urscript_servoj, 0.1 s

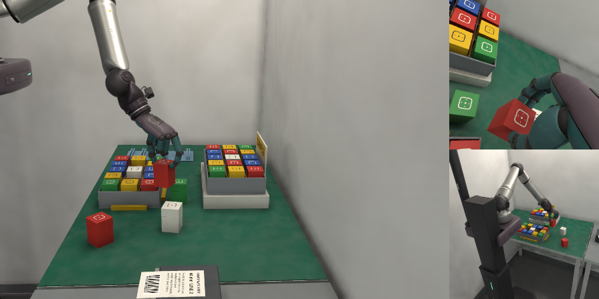R joints -10 65 -35 100 -41 -23 70, 583 -158 151, 1 -1 -100, 92 -39 1, 40, tips 15 20 124, 24 75 125, 7 75 125, -10 42 56, -22 42 51. Torso joints 878. Base. Camera 667 -1239 520, 7 95 -29, 100 -6 3
servoj([-0.1799, 1.1384, -0.6115, 1.7507, -0.7128, -0.4089, 1.2303])
rq_move(148)
set_thumb([0.015, 0.020, 0.124])
set_index([0.024, 0.075, 0.125])
set_middle([0.007, 0.075, 0.125])
set_ring([-0.010, 0.042, 0.056])
set_little([-0.022, 0.042, 0.051])
set_torso([0.878])
set_base([0.000, 0.000, 0.0000])

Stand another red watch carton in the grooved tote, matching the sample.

servoj([-0.3590, 1.1226, -0.6608, 1.9061, -0.6205, -0.5159, 1.1410])
rq_move(187)
set_thumb([0.015, 0.031, 0.122])
set_index([0.024, 0.069, 0.124])
set_middle([0.006, 0.067, 0.123])
set_little([-0.021, 0.041, 0.052])
set_base([0.000, 0.000, 0.0001])
